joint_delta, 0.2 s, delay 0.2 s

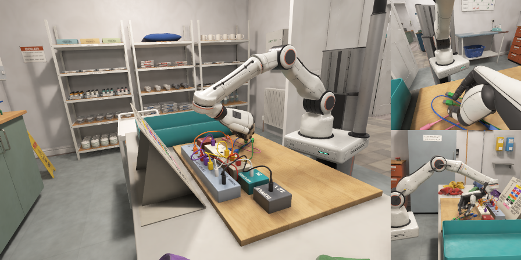R joints 10 44 72 -112 -158 118, 487 -133 73, -47 -40 -78, -68 73 4, 6, tips 21 47 176, 22 86 178, 9 62 106, -14 57 93, -30 55 85. Torso joints 390. Base. Camera 1194 536 388, -53 -80 -29, -82 57 -6

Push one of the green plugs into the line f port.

R506488536447566448499t500500500i500500500m500500500r500500500l500500499 B500500500
